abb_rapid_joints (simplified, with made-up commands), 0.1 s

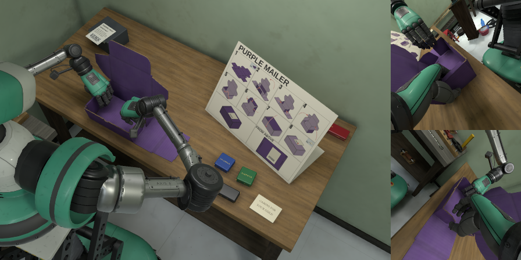R joints 48 50 -69 107 75 -50 -42, 418 -80 888, 18 -4 -98, 6 100 -2, 23, tips 15 29 124, 21 67 125, 4 66 125, -13 65 121, -28 68 109. L joints 43 24 -44 62 80 -83 -91, 477 119 824, 0 0 -100, 32 95 0, 4, tips 15 -40 123, 21 -60 124, 4 -58 123, -12 -55 121, -27 -58 109. Torso joints 346. Base. Camera -241 -602 2103, 50 22 -84, 41 -91 0
T_ROB_R: MoveAbsJ [48.2,49.7,-69.2,107.2,74.5,-50.1,-42.3], v10, fine, tool0;
T_ROB_R: g_MoveTo 22.5;
T_ROB_R: Set_thumb [15.2,29.0,124.0];
T_ROB_R: Set_index [20.8,67.2,125.3];
T_ROB_R: Set_middle [3.8,65.9,124.9];
T_ROB_R: Set_ring [-12.8,65.3,121.3];
T_ROB_R: Set_little [-28.0,67.7,109.4];
T_ROB_L: MoveAbsJ [42.7,23.5,-44.1,62.0,79.8,-83.1,-90.8], v10, fine, tool0;
T_ROB_L: g_MoveTo 3.7;
T_ROB_L: Set_thumb [15.1,-40.1,122.7];
T_ROB_L: Set_index [20.7,-60.0,124.4];
T_ROB_L: Set_middle [4.0,-57.5,123.4];
T_ROB_L: Set_ring [-12.4,-55.1,121.1];
T_ROB_L: Set_little [-27.1,-58.2,108.8];
Set_torso [346.0];
Set_base [0.0,0.0,0.0];

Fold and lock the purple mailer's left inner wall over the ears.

T_ROB_R: MoveAbsJ [48.9,51.1,-67.7,110.4,72.6,-51.3,-34.4], v150, fine, tool0;
T_ROB_R: g_MoveTo 30.1;
T_ROB_R: Set_thumb [14.9,23.5,124.1];
T_ROB_R: Set_index [20.8,69.8,125.2];
T_ROB_R: Set_middle [3.7,70.1,124.9];
T_ROB_R: Set_ring [-12.8,70.6,121.7];
T_ROB_R: Set_little [-27.6,71.7,109.4];
T_ROB_L: MoveAbsJ [42.7,23.5,-44.1,61.9,79.9,-83.1,-90.9], v10, fine, tool0;
T_ROB_L: g_MoveTo 0.0;
T_ROB_L: Set_thumb [16.1,-57.2,115.7];
T_ROB_L: Set_index [20.6,-46.3,119.0];
T_ROB_L: Set_middle [4.4,-50.9,119.7];
T_ROB_L: Set_ring [-12.5,-53.7,120.6];
T_ROB_L: Set_little [-27.2,-58.1,108.8];
